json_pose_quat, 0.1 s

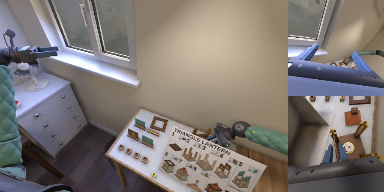R 664 -217 94, -14 63 -76, 98 22 0, 20. L 585 608 608, 70 -71 -7, -69 -70 19, 110. Base. Camera 141 28 868, 70 23 -67, 31 -95 0
{"right": {"position": [0.664, -0.217, 0.094], "rotation": [0.268, -0.586, -0.734, -0.215], "gripper": 0.020}, "left": {"position": [0.585, 0.608, 0.608], "rotation": [0.322, 0.700, -0.214, 0.601], "gripper": 0.110}, "base": [0.000, 0.000, 0.000]}

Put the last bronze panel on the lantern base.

{"right": {"position": [0.672, -0.225, 0.119], "rotation": [0.264, -0.590, -0.733, -0.213]}, "left": {"rotation": [0.321, 0.699, -0.214, 0.601]}}
